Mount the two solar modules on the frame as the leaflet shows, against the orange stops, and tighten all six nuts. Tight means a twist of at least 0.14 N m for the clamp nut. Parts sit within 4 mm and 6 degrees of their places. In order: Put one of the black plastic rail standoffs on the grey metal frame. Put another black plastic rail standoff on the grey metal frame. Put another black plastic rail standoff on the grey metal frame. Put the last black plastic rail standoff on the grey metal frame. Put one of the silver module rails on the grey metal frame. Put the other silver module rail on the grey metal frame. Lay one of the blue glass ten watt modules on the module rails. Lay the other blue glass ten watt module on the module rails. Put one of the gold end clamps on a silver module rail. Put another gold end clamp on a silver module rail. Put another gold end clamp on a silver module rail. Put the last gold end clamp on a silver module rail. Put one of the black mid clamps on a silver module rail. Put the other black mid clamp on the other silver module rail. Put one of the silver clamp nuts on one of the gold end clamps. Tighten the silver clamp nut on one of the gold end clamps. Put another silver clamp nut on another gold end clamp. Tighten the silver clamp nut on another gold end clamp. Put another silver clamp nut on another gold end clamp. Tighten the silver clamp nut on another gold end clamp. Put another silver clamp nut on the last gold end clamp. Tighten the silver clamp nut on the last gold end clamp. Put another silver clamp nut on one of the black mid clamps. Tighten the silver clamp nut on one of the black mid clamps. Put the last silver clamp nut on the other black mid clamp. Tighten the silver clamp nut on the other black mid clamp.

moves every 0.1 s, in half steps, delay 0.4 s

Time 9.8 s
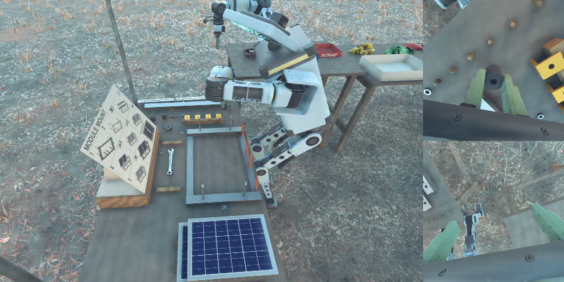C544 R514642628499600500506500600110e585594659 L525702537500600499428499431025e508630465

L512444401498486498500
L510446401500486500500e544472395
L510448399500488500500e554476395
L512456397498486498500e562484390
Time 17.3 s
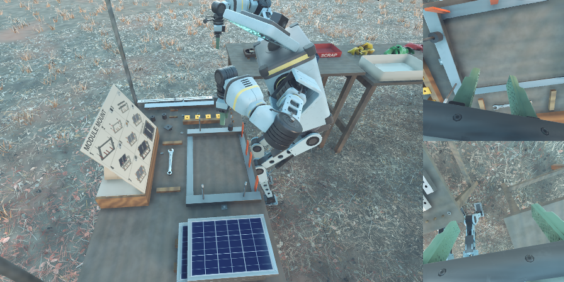C544 R514642628499600501506500600110e585594659 L518661447500600500468500405042e561624386

B505520524
B506524529
B507527533
B507529536
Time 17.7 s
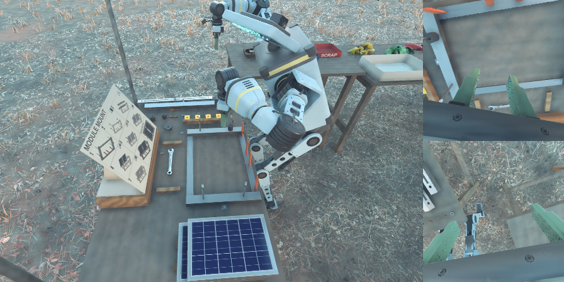C544 R511642624499600500503500600110e581594656 L518661443500600500470500405042e563624382

B507532539
B508535542
B509537545
B509537546
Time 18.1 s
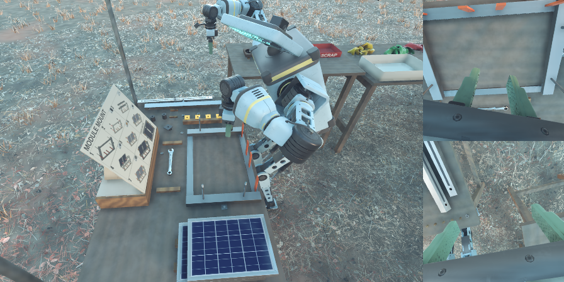C544 R500642605499600500495500600110e567594643 L523661425500600500478500402042e573624368

B509538547
B509539547
B508539547
B508539547
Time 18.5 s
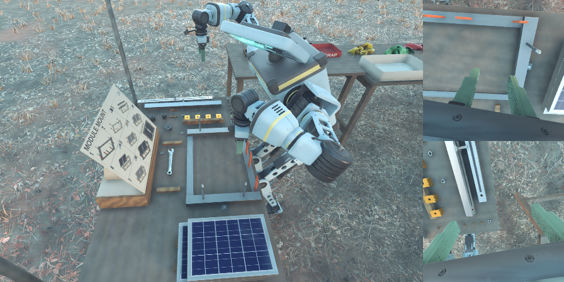C544 R487642576499600500483500598110e549594622 L532661400500600500491500400042e588624350

B509537545
B509535544
B508533542
B507531538
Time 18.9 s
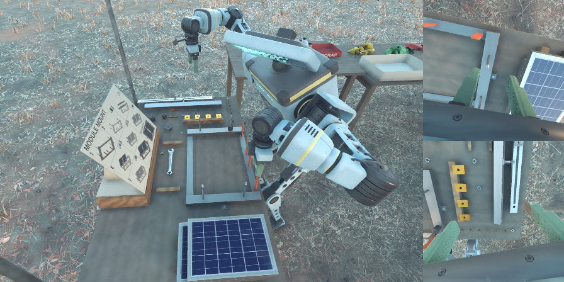C544 R477642541499600500469500595110e532594595 L546661373500600500505500400042e609624332

B506528534
B506525530
B506521526
B505518522
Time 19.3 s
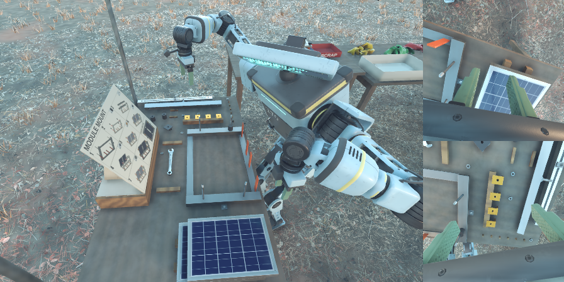C544 R471642507499600500456499590110e519594568 L562661350500600500518500402042e630624318

B503514517
B502509511
B501505506
hold
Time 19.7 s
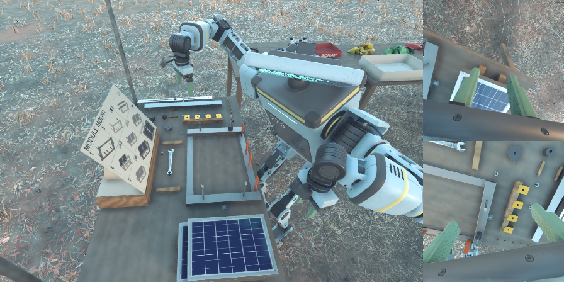C544 R471642483499600500448499586110e512594549 L576661336500600500527500404042e647624310

hold
hold
hold
hold
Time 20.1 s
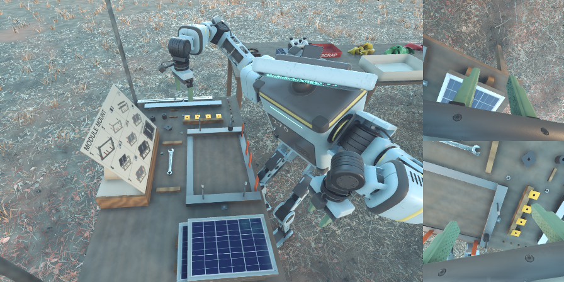C544 R471642474499600500445499584110e510594540 L582661330500600500531500405042e653624307

hold
R498500504500502500500
R492498508498504500500
R487496515498506502500
R481496523496508502500e509504514
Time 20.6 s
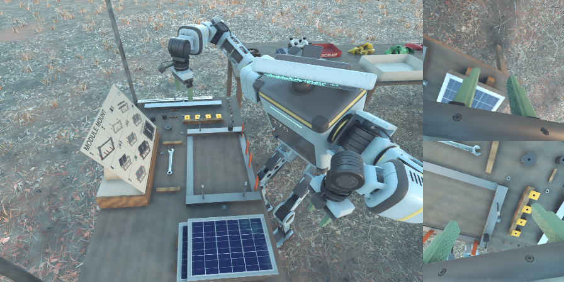C544 R471642474499600500445500584110e510594541 L582661330500600500531500405042e653624307

R478494529496512502500e513506517
R474494536494514504500e511512519
R470496542494516504500e512518525
R467496550492518504500e514520527
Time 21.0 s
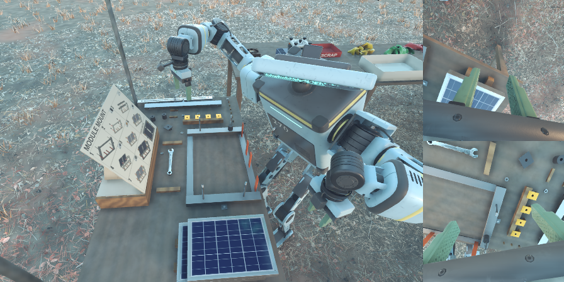C544 R469642476498600499448500585110e510595542 L582661330500600500531500405042e653624307

R463500556492520502500e514524527
R463502560492522502500e514528527
R464506564492522502500e514530529
R464512568490524501500e514536529
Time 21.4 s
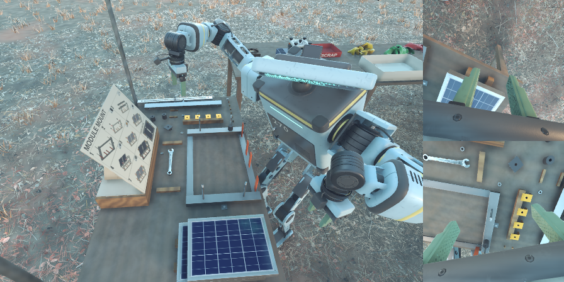C544 R463641484495600494458503590110e513597546 L582661330500600500531500405042e653624307

R464520570490524501500e512540527
R466528568490524499500e508546526
R466532566490522499500e507546524
R468540564492522496500e501548518
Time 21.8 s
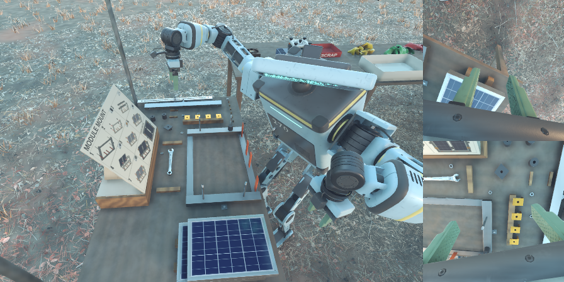C544 R456641498492599488473509596110e516603553 L582661330500600500531500405042e653624307

R469548558492522494500e499552514
R471554552492520494500e492552508
R471558544494516494500e486556503
R472558534494514492500e482552497
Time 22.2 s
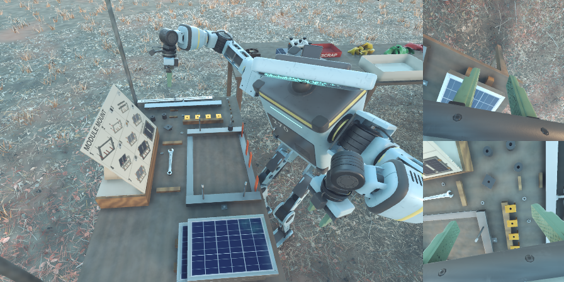C544 R448648513491598481490518598110e518613558 L582661330500600500531500405042e653624307

R473562524496514492500e478548493
R473564516498512492500
R472558506500508492500
R474556500501506490500e469538476 Le500500502
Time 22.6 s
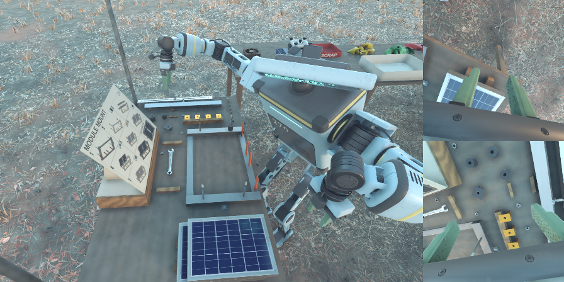C544 R442659523493597476504524597110e516624560 L582661330500600500531500405042e653624307

R473550492502506492500e466530474
R471540488504504494500e466522472
R471536484506502496500e464518468
R471526482508500498500e464512466
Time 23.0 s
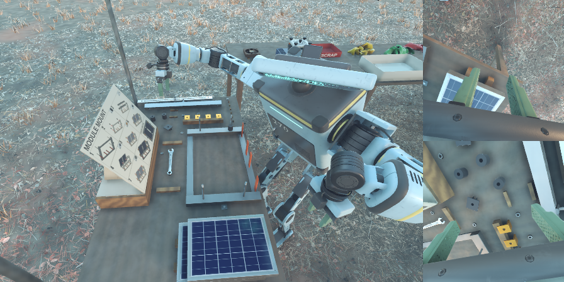C544 R436672526498597474513526596110e511634558 L582661330500600500531500405042e653624307

R473520482510500497500e466504466
R473514484510500497500e470500466
R473506484510500499500e472492468
R473498486512500499500e474490465
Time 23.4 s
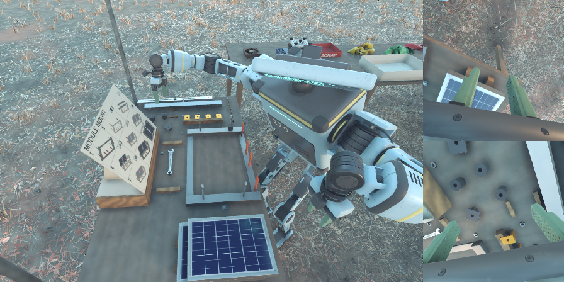C544 R429681523502597477517522596110e504640551 L582661330500600500531500405042e653624307

R473492488512500501500e476490467
R475490489512500501500e478486469
R480488493512500503500e481486475
R482484495510500503500e485484479
